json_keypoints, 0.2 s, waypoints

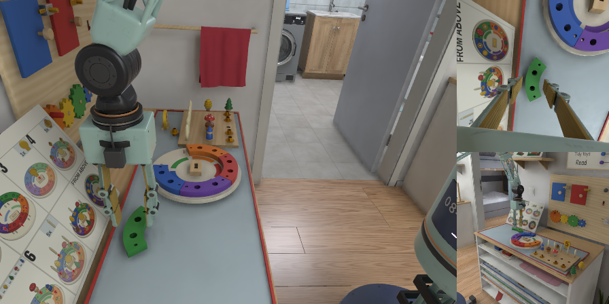R 832 -76 68, 0 0 -100, -100 0 0, 62. Base. Camera 669 435 557, -7 -85 -52, -100 5 6
{"arm": {"points": [832.2, -75.9, 188.4, 872.6, -76.3, 68.3, 791.0, -76.4, 68.6]}, "base": [0.0, 0.0, 0.000]}

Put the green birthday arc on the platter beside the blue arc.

{"arm": {"points": [831.3, -77.4, 186.8, 872.1, -77.1, 66.8, 790.5, -77.2, 66.8]}, "base": [-0.2, 0.0, 0.000]}
